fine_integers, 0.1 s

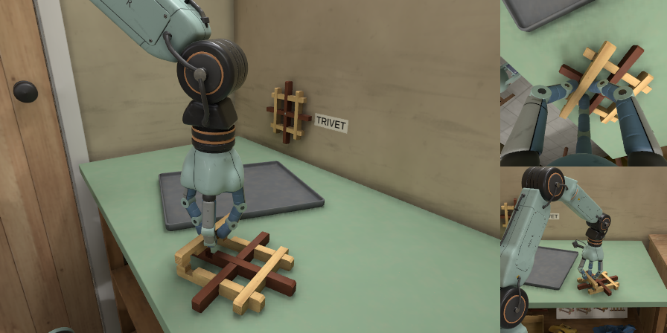R 350 -319 56, 0 9 -100, 34 -94 -9, 17, tips 0 -18 147, 13 8 146, -13 8 146. Camera 127 -696 332, 58 73 -35, 78 -62 0
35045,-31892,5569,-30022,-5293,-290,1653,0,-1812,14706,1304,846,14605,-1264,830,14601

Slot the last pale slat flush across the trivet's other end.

35005,-31931,4860,-30048,-5337,-259,203,0,-1406,14496,1043,575,14474,-937,535,14437
